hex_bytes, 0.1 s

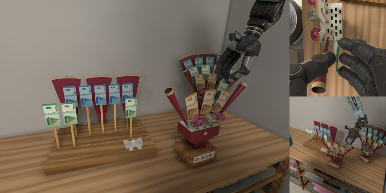R 350 135 650, -37 93 -5, -32 -8 94, 5, tips 0 -16 175, 30 10 177, 0 13 178, -30 12 177. Base. Camera 490, 1 33 94, 100 -3 0

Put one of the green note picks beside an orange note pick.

89483B79D7FE7CC7FCDF480080E806800800800800800800800800800800800800
